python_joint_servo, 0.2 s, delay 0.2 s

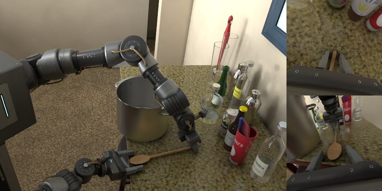R joints 65 -16 -110 71 17 -26 -105, 489 354 14, 43 89 -17, 90 -44 0, 73. L joints -66 141 27 73 -49 8 3, 625 573 15, 21 33 -92, 85 -53 1, 32. Torso joints 778. Camera 922 -215 865, -47 65 -60, 78 62 5
right.servo_j([1.140, -0.284, -1.924, 1.242, 0.305, -0.454, -1.839])
right.gripper.move(0.073)
left.servo_j([-1.156, 2.464, 0.468, 1.275, -0.853, 0.132, 0.060])
left.gripper.move(0.032)
torso.move(0.778)

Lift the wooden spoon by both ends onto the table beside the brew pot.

right.servo_j([1.169, -0.185, -1.933, 1.453, 0.345, -0.555, -1.884])
left.servo_j([-1.082, 2.494, 0.459, 1.276, -0.912, 0.186, 0.052])
left.gripper.move(0.033)
